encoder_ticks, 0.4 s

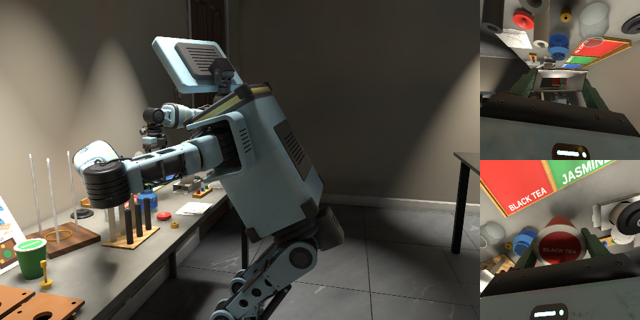R joints 123 39 -86 103 93 -95 75, 510 -175 169, 1 0 -100, -18 -98 0, 79. L joints 104 64 -76 120 114 -45 130, 464 131 187, 12 -82 -57, 99 3 17, 83. Torso joints 361. Base. Camera -306 1271 533, 28 -94 -21, -96 -28 -1
3450,2491,1071,3221,3107,967,2898,79,3235,2772,1185,3419,3347,1538,3532,83,361,0,0,2048

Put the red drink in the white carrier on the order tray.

3461,2487,1080,3214,3119,951,2915,75,3232,2772,1183,3418,3346,1540,3531,82,361,0,0,2048
